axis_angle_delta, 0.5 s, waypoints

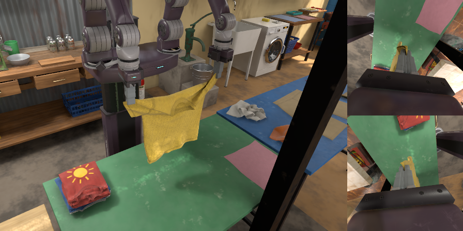R 389 -217 1269, 1 0 -100, -99 17 -1, 3. L 391 211 1273, 1 0 -100, 99 17 1, 3. Base. Camera 1072 -572 1709, -65 53 -55, 60 80 6

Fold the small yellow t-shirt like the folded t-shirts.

right position: 7.6 -0.2 0.5; rotation: -0.07 -0.89 0.44 6.6; gripper: 0.0
left position: 7.4 0.1 0.5; rotation: 0.05 -0.93 -0.36 7.0; gripper: 0.0
